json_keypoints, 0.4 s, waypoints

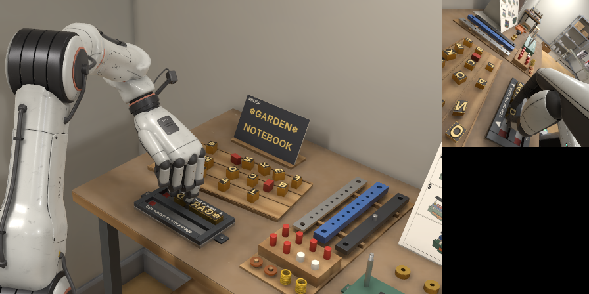R 543 125 40, 0 -3 -100, -8 -100 3, 8, tips 21 45 177, 23 84 178, 10 64 89, -14 60 80, -31 59 72. Base. Camera -347 -662 870, 68 52 -52, 62 -78 3
{"arm": {"points": [544.0, 128.5, 159.7, 544.6, 139.2, 39.3, 542.3, 111.7, 40.0], "thumb": [20.9, 45.3, 176.6], "index": [22.7, 84.4, 178.1], "middle": [9.7, 64.1, 89.0], "ring": [-14.5, 60.2, 79.9], "little": [-31.2, 59.4, 72.5]}, "base": [0.0, 0.0, 0.000]}

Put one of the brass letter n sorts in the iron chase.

{"arm": {"points": [550.5, 129.1, 181.3, 550.5, 145.9, 60.8, 549.7, 105.3, 62.0], "thumb": [21.1, 37.0, 176.6], "index": [21.6, 95.6, 178.2], "middle": [9.2, 62.3, 98.1], "ring": [-14.5, 57.3, 88.9], "little": [-30.6, 56.7, 78.7]}, "base": [0.2, -0.4, 0.000]}
